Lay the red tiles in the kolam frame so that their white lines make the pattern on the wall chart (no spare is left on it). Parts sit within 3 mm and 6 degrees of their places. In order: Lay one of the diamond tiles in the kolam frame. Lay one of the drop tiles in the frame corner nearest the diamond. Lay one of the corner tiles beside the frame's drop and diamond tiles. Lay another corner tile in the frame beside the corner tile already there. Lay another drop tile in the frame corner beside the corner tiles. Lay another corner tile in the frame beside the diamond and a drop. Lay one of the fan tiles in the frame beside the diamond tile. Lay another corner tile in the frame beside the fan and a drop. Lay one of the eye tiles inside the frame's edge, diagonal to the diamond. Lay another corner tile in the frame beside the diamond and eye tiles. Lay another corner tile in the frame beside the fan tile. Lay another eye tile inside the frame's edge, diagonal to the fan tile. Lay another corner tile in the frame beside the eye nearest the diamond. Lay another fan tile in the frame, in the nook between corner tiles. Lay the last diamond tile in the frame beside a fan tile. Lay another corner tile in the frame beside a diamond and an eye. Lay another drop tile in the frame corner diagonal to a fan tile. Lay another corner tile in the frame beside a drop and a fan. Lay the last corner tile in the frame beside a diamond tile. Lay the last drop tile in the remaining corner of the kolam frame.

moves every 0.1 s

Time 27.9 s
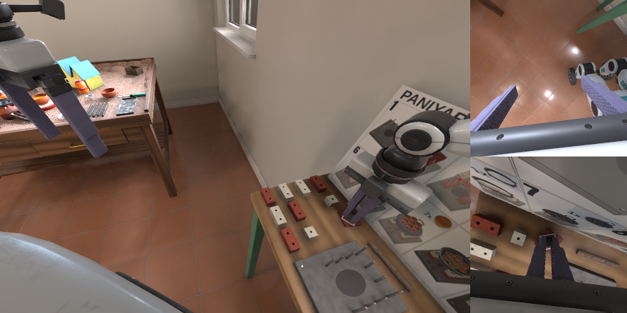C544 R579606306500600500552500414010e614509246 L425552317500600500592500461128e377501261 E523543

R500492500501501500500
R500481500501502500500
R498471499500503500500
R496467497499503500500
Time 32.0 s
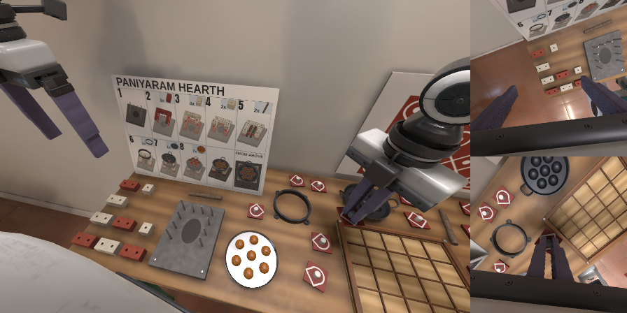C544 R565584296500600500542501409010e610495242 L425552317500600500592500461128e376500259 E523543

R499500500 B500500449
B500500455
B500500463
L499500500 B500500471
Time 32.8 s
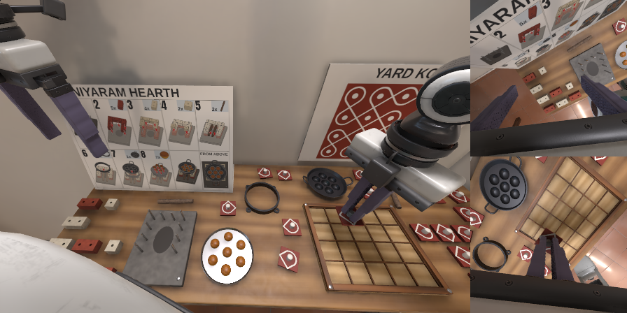C544 R565584296500600500542500409010e611495240 L425552317500600500592500461128e377501261 E523543

hold
hold
hold
E493500
E471501
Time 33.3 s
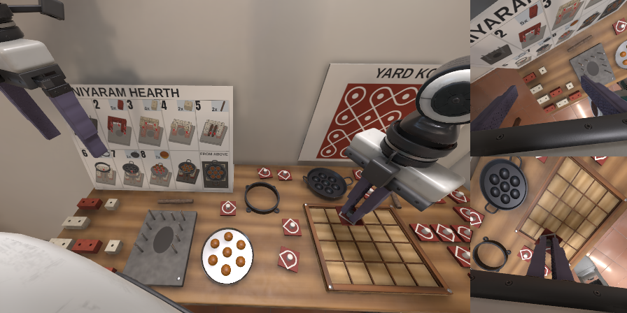C544 R564584297500600500542500409010e611495241 L424552317500600500592500461128e377501261 E523543

E438503
E406504
E388505
E387505
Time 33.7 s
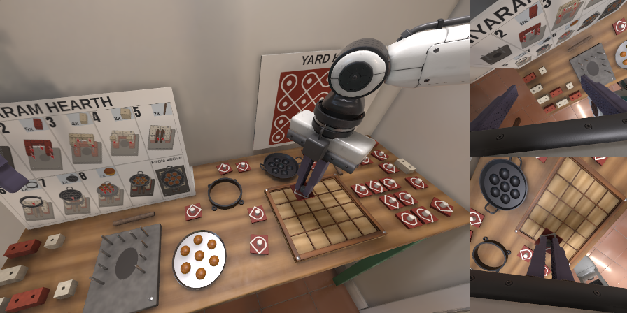C544 R538583313500600500570500429010e600495276 L399552286500600500600500494128e373500217 E503544

E406504
E440503
hold
hold
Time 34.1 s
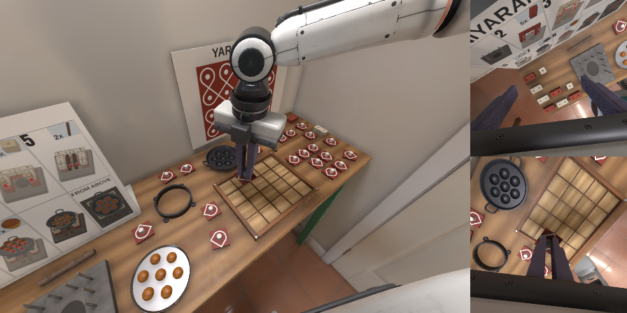C545 R509583320500600500589500455010e580495305 L386552250500600500597500526128e383500176 E485545

hold
hold
hold
hold
R504508504
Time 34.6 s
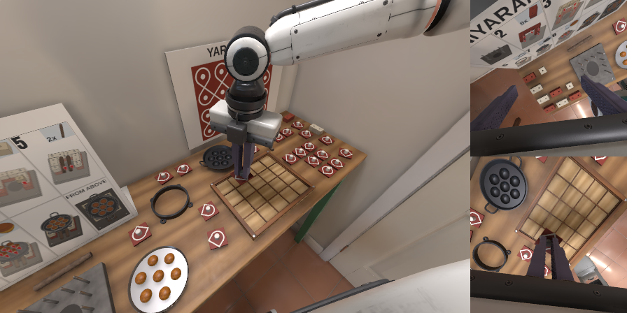C545 R508583321500600500590500456010e579495306 L386552248500600500596500527128e384500175 E484545

R508518508
R509527509
R508530507
R504527504500499500500
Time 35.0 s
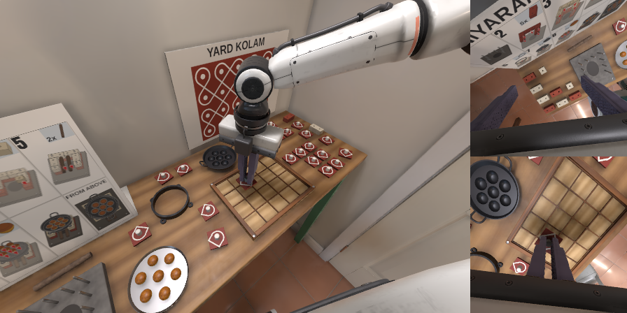C545 R512595324500600500590500456010e580500308 L386552248500600500596500527128e384500175 E484545

R501521502
R500511501
R500503500
hold
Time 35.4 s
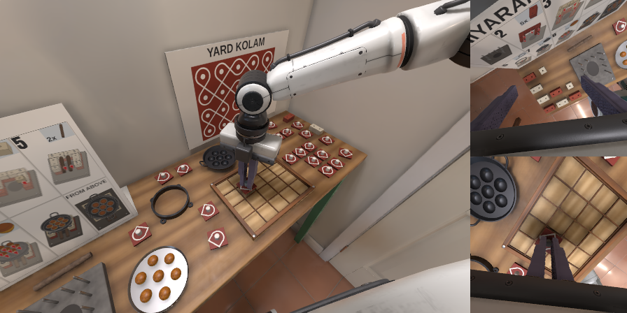C545 R512599324500600500590500457010e580503309 L386552248500600500596500527128e384500175 E484545

hold
R500504500e497498500
R500508500
R500509500
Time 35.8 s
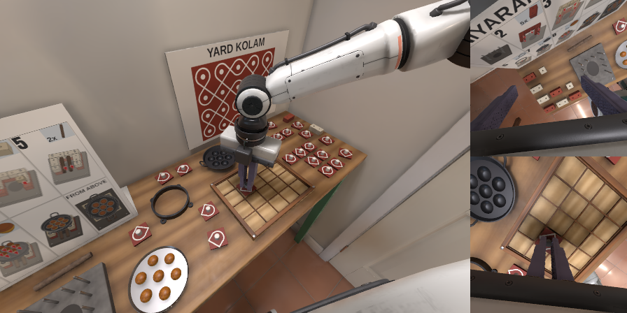C545 R512602324500600500590500457010e579503310 L386552248500600500596500527128e384500175 E484545

R500507500
R500504500
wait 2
R500500500500500500530
hold
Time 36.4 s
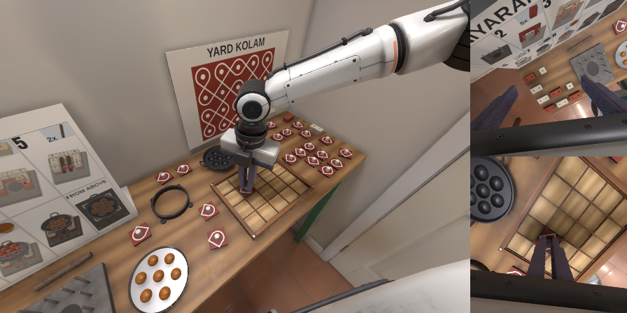C545 R512603324500600500590500457010e579504310 L386552248500600500596500527128e384500175 E484545

hold
hold
hold
hold
R500499500
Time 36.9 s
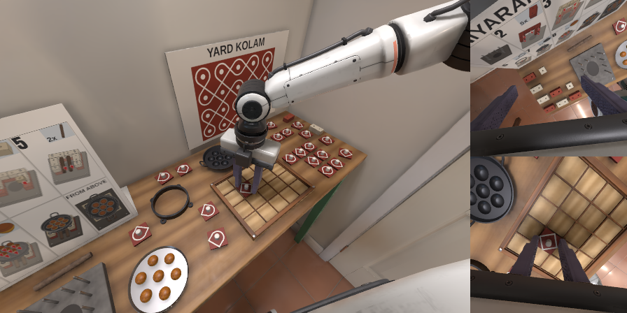C545 R512603324500600500590500457040e579504310 L386552248500600500596500527128e384500175 E484545

R503491501500498500500
R508483502500497500500
R519483506500494500500
R532487511500491500500
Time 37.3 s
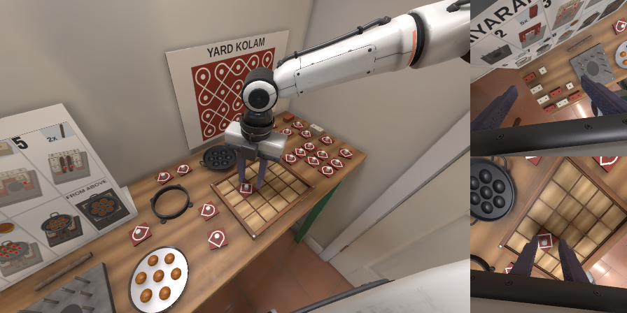C545 R516597325500600500592500461040e584503308 L386552248500600500596500527128e384500175 E484545

R540492515500490500500
R544497516500490499500e539514488
R546499515500490499500
R546500516500490499500
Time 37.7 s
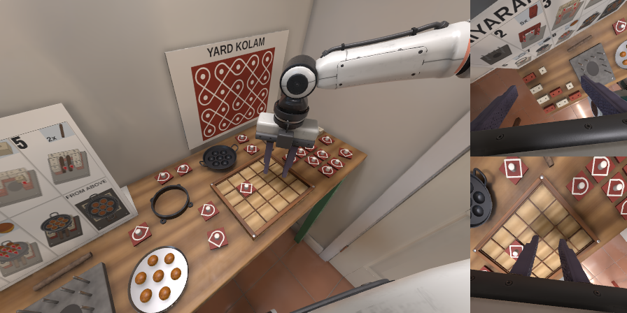C545 R535595332499600500597500476040e601508302 L386552248500600500596500527128e384500175 E484545

R545500516500490499500
R545500516500490500500e529518484
R545500516500490500500
R546501516500490499500
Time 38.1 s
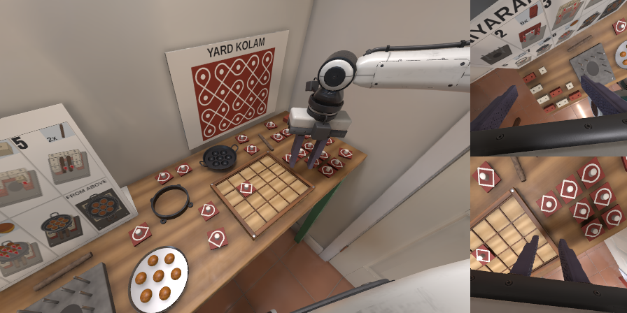C545 R555595339499600500600501491040e614515295 L386552248500600500596500527128e384500175 E484545

R545500516501490499500
R545500516501490499500
R545502516500490499500
R544505515500490499500
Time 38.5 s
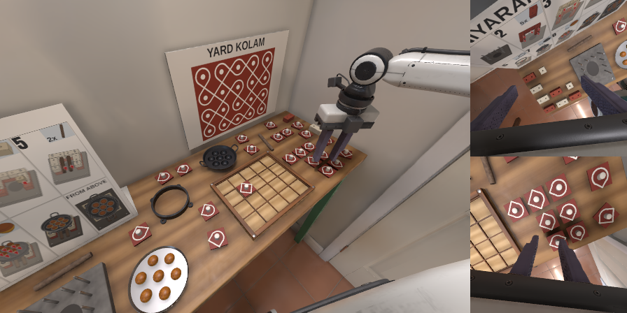C545 R575596346499600500600501507040e622520288 L386552248500600500596500527128e384500175 E484545

R539510513500490499500
R532514511500490499500
R519517507501493499500
R508517503501497500500
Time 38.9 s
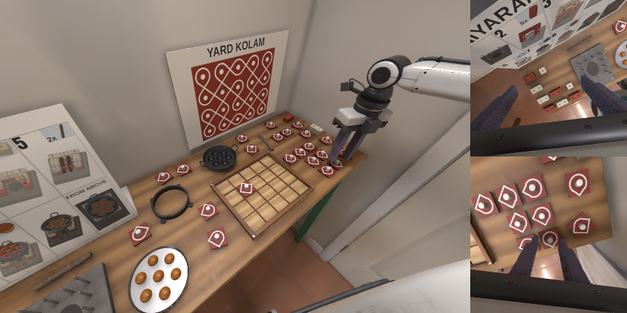C545 R588601350500600500598500520040e624523286 L386552248500600500596500527128e384500175 E484545

R502510501500499500500
R500503500
hold
hold
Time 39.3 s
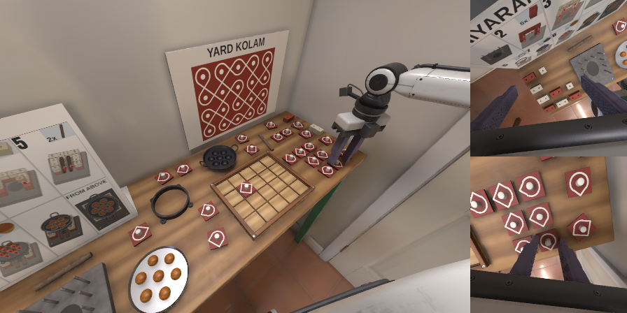C545 R589604351500600499598500521040e624524286 L386552248500600500596500527128e384500175 E484545

R499503500501500500460
R499505500
hold
hold
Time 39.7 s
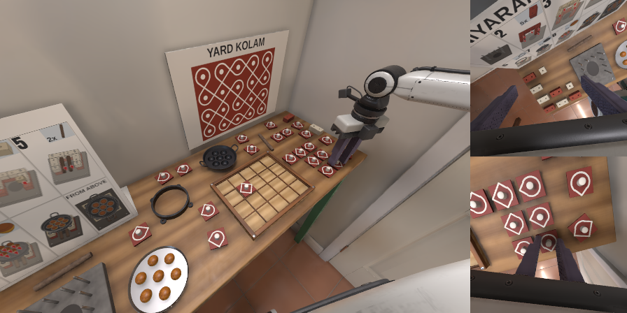C545 R589605351500600500598500521019e625524286 L386552248500600500596500527128e384500175 E484545

hold
hold
hold
hold
R499490499
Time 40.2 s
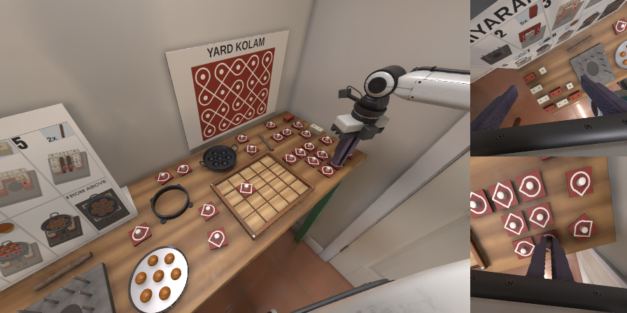C545 R589605350500600500598500521010e625524286 L386552248500600500596500527128e384500175 E484545

R495480498
R484475496
R472476493
R461483490
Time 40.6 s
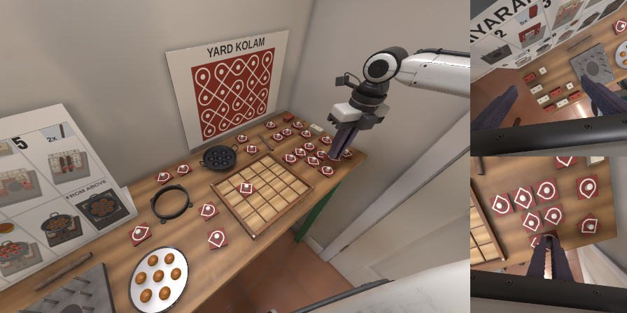C545 R580595348500600501598500521010e624522286 L386552248500600500596500527128e384500175 E484545

R455491488
R452497487e483490517
R451499487e480488518
R451500487
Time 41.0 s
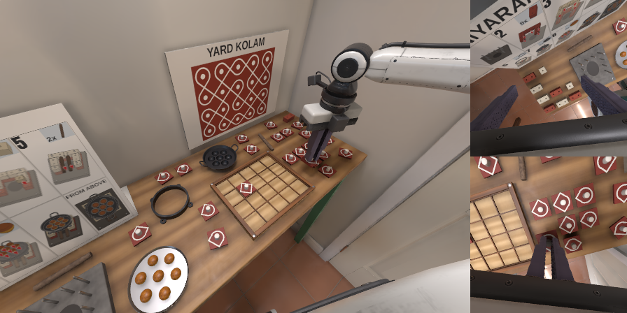C545 R561593343501600501598499521010e617517293 L386552248500600500596500527128e384500175 E484545

R452501487
R452500487
R451500487
R451500487e467490519
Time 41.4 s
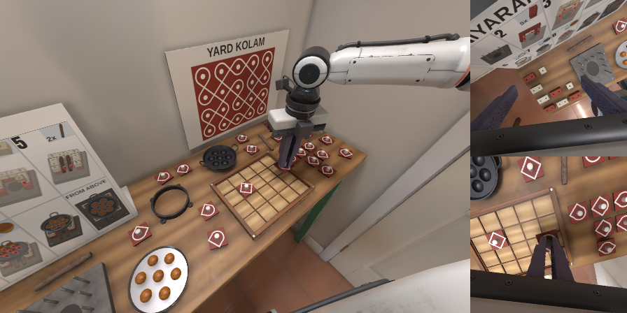C545 R540593338501600500598499521010e605514302 L386552248500600500596500527128e384500175 E484545

R451500487e463489518
R451499487
R452500487
R452501487
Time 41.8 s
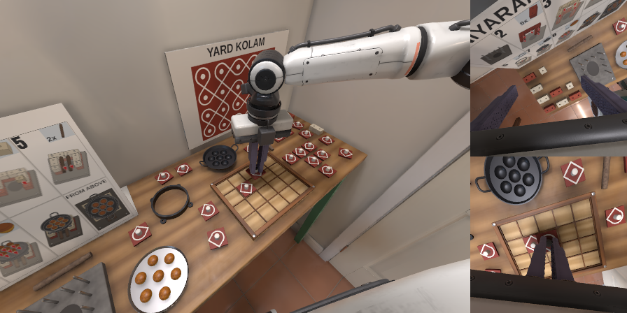C545 R516593331501600500598499521010e588511310 L386552248500600500596500527128e384500175 E484545

R452502488e458497511
R457506489e461498508
R465510490
R477513493
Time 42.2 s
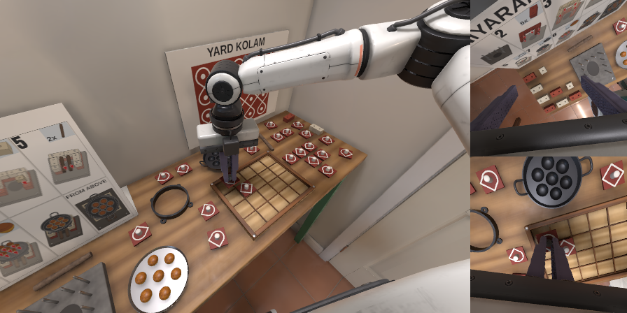C545 R500596327501600500598499521010e571511314 L386552248500600500596500527128e384500175 E484545

R487513497
R495509499
hold
hold
R500503501
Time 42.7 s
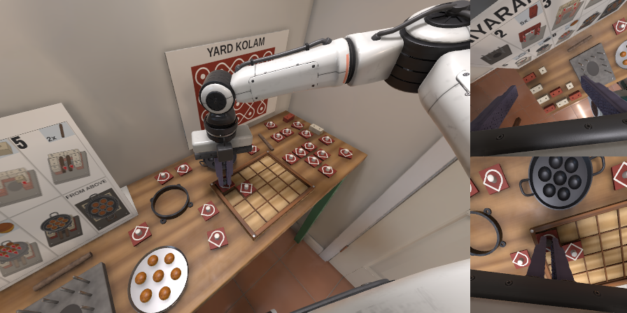C545 R496600326500600500598500521010e568513315 L386552248500600500596500527128e384500175 E484545

R500507501
R500509500
R500508500
hold
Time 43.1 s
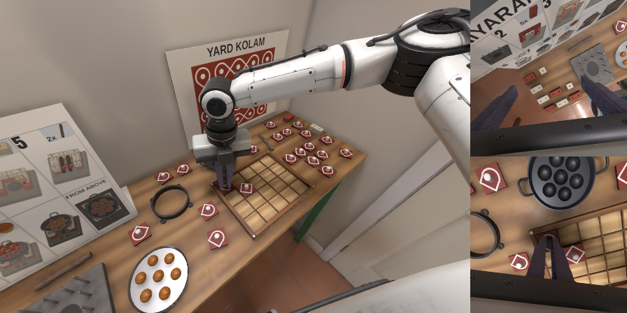C545 R496603326500600500598500521010e568515315 L386552248500600500596500527128e384500175 E484545

R500501500
hold
hold
R500501500499500500530
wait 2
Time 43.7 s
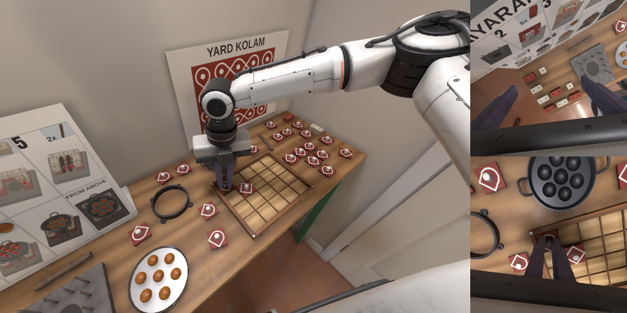C545 R496603326500600500598500521025e567515315 L386552248500600500596500527128e384500175 E484545

hold
hold
hold
R499495500501499500500
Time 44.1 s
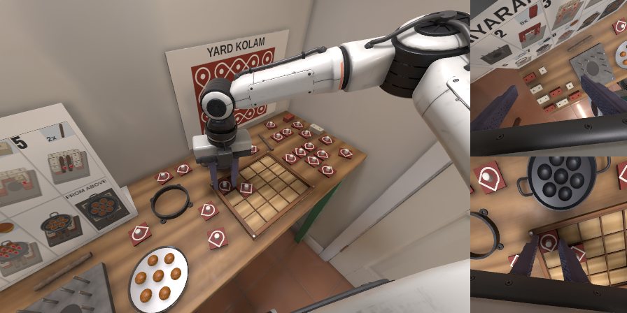C545 R496603326500600500598500521040e567515315 L386552248500600500596500527128e384500175 E484545

R496486501501497500500
R486481503501494500500
R472483506502490500500e475494499
R462489508503486501500e466497499
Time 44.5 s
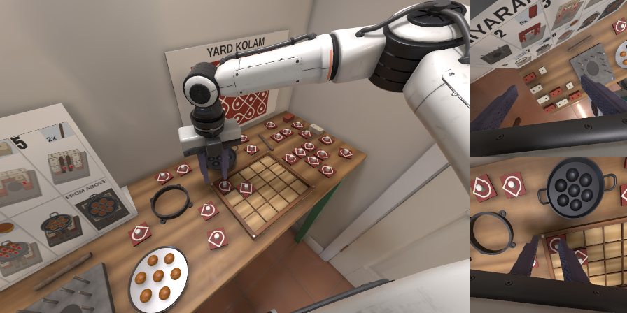C545 R487596328500600502594500533040e562513315 L386552248500600500596500527128e384500175 E484545

R456494509503483502500e462502498
R454498509503481502500
R454499509504481502500
R454500510504481503500
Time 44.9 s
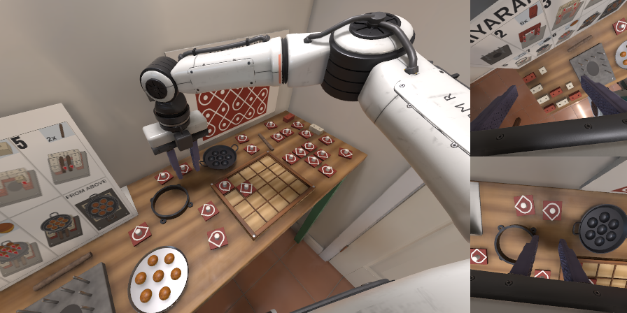C545 R467595332496600506581500558040e545515313 L386552248500600500596500527128e384500175 E484545

R454503510504481503500
R457507509503483503500
R462512508503485503500e468515489
R473516507503489503500e477514492
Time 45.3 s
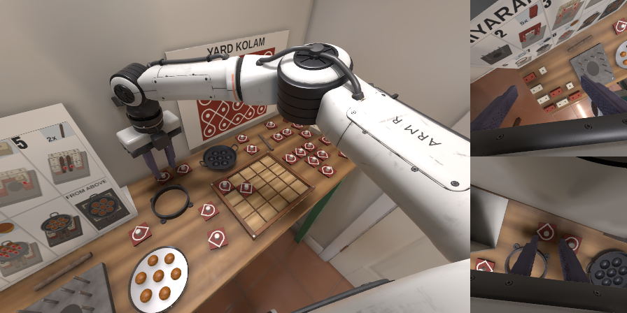C545 R450599335491599508565500576040e529522309 L386552248500600500596500527128e384500175 E484545

R486519504502493502500e489512496
R496515502
R499507501
hold
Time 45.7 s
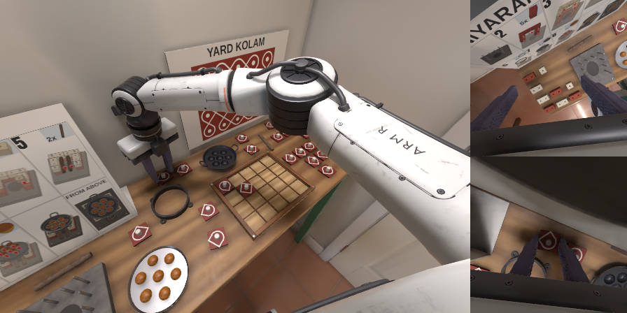C545 R448604336489599508562500579040e526526308 L386552248500600500596500527128e384500175 E484545

hold
hold
R500502500500499500460
R500504500
R500504500500500500500
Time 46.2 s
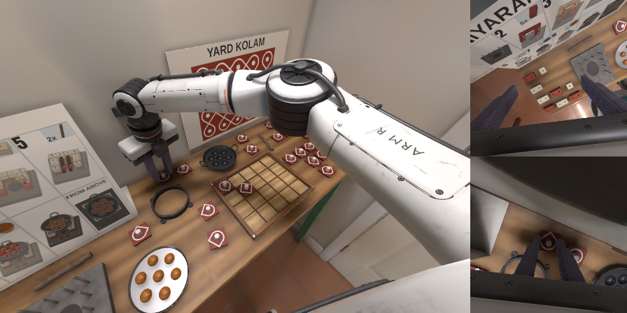C545 R448605336489599508561500579021e526526308 L386552248500600500596500527128e384500175 E484545

hold
hold
hold
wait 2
R501492500500505500500
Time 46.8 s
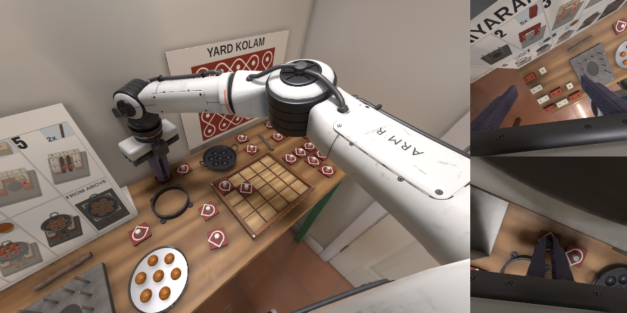C545 R448605336489599508562500579010e526526308 L386552248500600500596500527128e384500175 E484545

R502485499500510500500
R506481498500513500500
R511482496500516500500
R517484495500518500500
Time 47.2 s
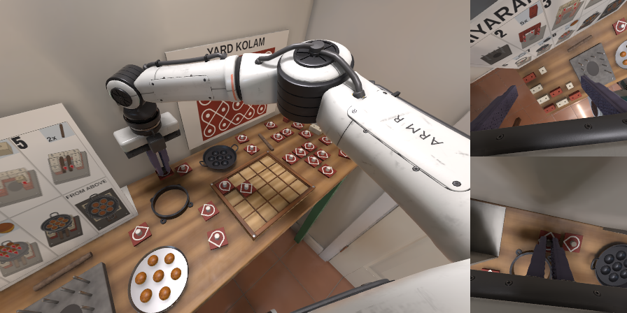C545 R451597335491599511578500563010e529521309 L386552248500600500596500527128e384500175 E484545

R520487493500519500500e517483505
R522491493499519500500e517483504
R523494492499519499500
R524497492499519499500
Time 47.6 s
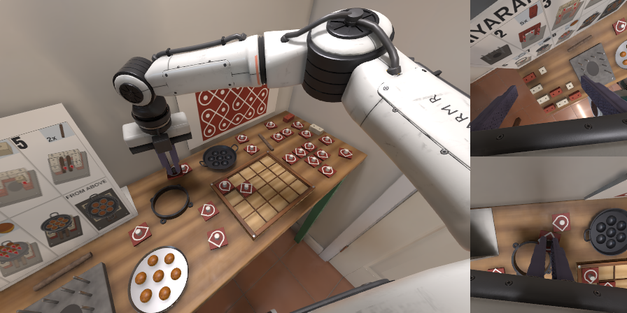C545 R461593332495599513592500538010e537514311 L386552248500600500596500527128e384500175 E484545

R524499492499520500500
R524499492500520500500
R524500492500519499500
R524500492499519499500e515489500
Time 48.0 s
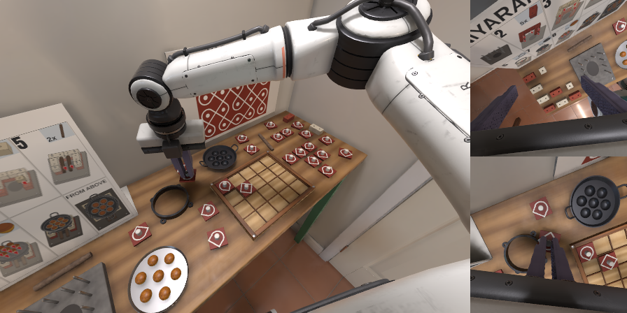C545 R472593328499599514600500509010e545510312 L386552248500600500596500527128e384500175 E484545

R524500492499519500500
R524500492500519500500
R524500492500519500500
R524499492499520500500
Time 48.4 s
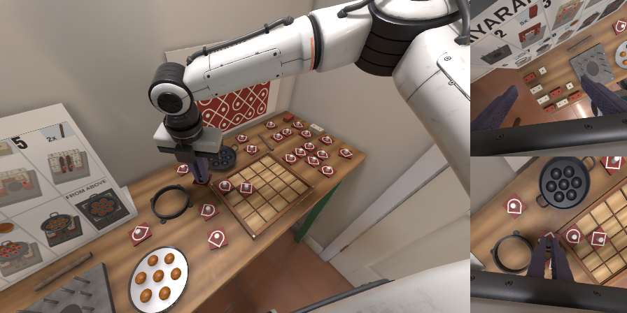C545 R482593325502599514598501480010e552506312 L386552248500600500596500527128e384500175 E484545

R524500492499520499500
R524501492500519499500
R524501492500519500500e514490497
R524502492500519500500e514491497
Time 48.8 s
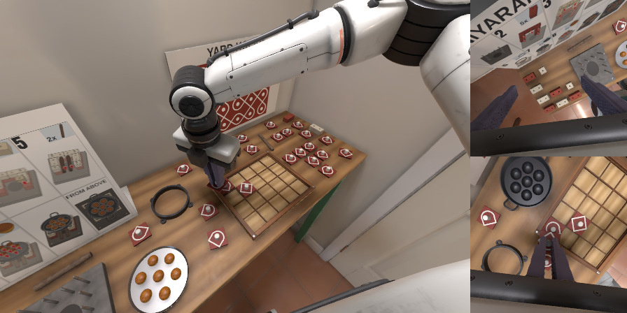C545 R492593321506599513589500455010e559503311 L386552248500600500596500527128e384500175 E484545

R523504492499519500500
R521507492499518499500
R519509494500517499500
R513511495500514500500
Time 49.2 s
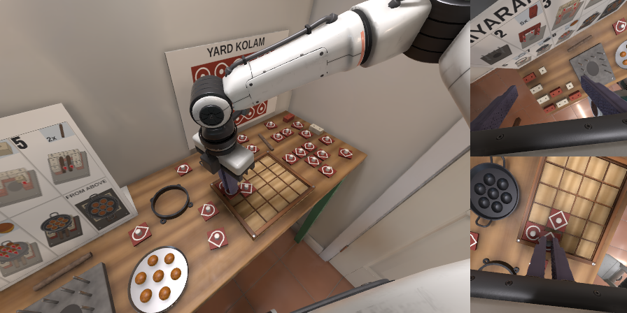C545 R502597318510599510572500430010e564502311 L386552248500600500596500527128e384500175 E484545

R508511497500510500500
R503507499500505500500
R500503500500502500500
hold
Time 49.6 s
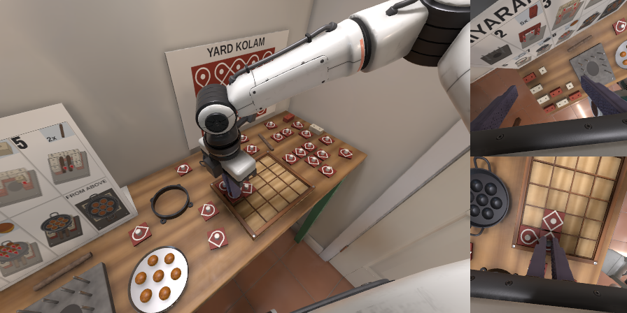C545 R503599317511599509566500425010e565503311 L386552248500600500596500527128e384500175 E484545

R500500500
R500500500
R500504500
R500508500
R500509500
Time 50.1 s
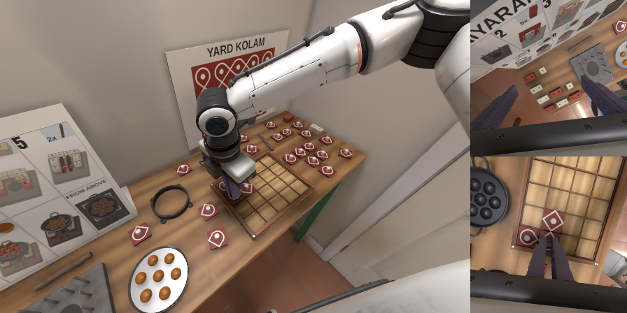C545 R503601317511599509566500425010e564504312 L386552248500600500596500527128e384500175 E484545

R500507500
R500504500
hold
hold
R500501500500500500530
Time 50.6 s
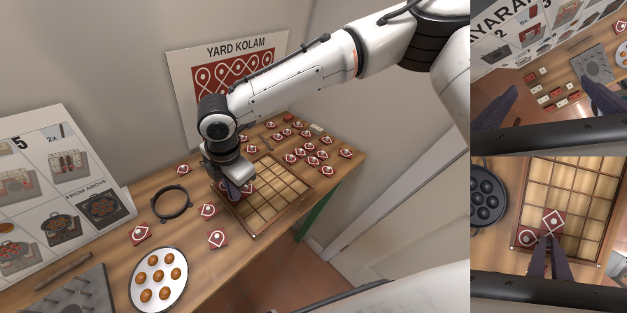C545 R503603317510599509566500425010e564505312 L386552248500600500596500527128e384500175 E484545

hold
hold
hold
hold
hold
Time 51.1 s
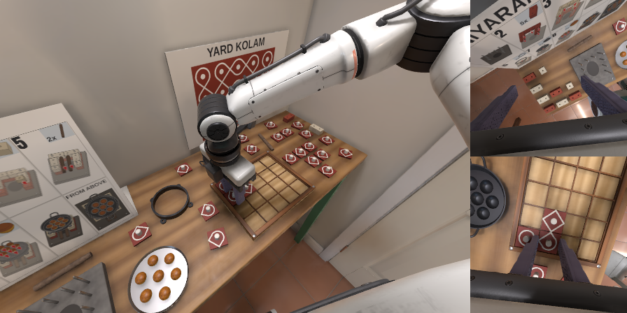C545 R503603317510599509566500425040e564505312 L386552248500600500596500527128e384500175 E484545

R501495501
R503486503500498500500
R510481510499494500500
R519483520499491501500e527494495
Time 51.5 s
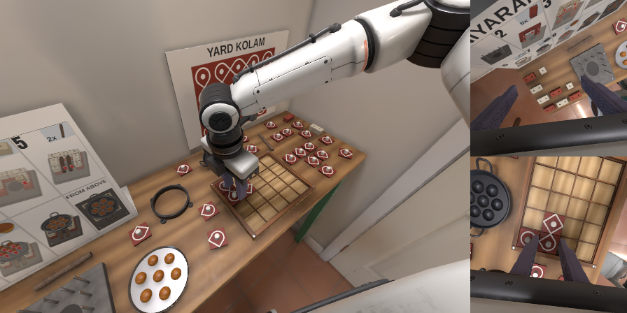C545 R504599319510599510568500427040e568503311 L386552248500600500596500527128e384500175 E484545

R527489528499488501500
R531494532499484501500
R533498534498482501500
R534500535498482500500
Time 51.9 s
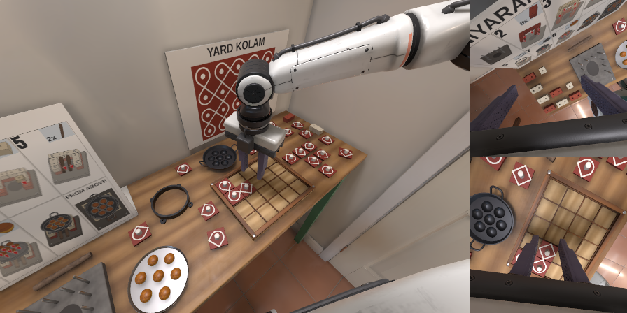C545 R518595333505599509584500445040e584505309 L386552248500600500596500527128e384500175 E484545

R534500534499482500500e527509494
R533500534499482501500e523508494
R533500534499482501500e519509495
R533501534499482500500
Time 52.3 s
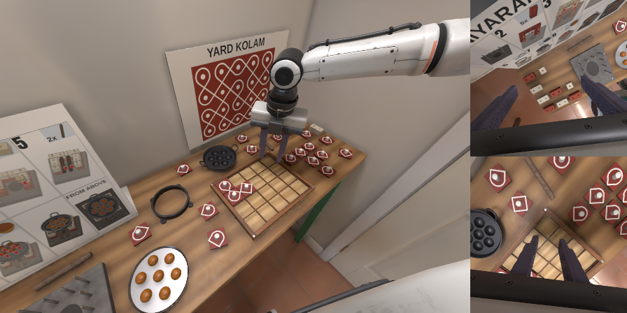C545 R531595346502600508594500467040e595510307 L386552248500600500596500527128e384500175 E484545

R533500534499482500500
R533500534499482500500
R533500534499482499500
R533500535499482499500
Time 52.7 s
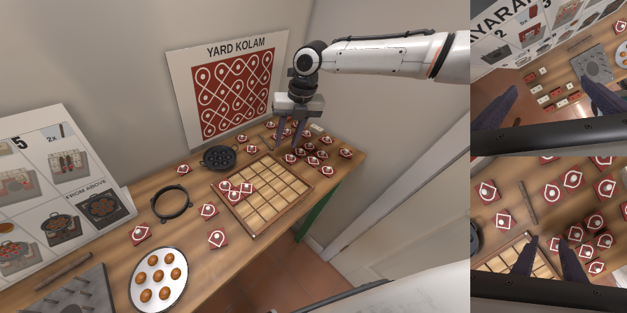C545 R547595363500600505600500497040e599515306 L386552248500600500596500527128e384500175 E484545

R533500535499482499500e494507505
R533500534499482499500e490507507
R533501534499481499500e485508509
R532503535499481499500
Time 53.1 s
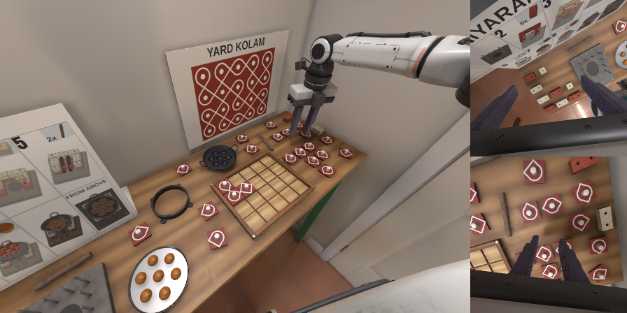C545 R562595378499600502597500524040e594519309 L386552248500600500596500527128e384500175 E484545

R530507532499484499500
R525511526499487499500
R518514520500490499500
R510517512501494499500
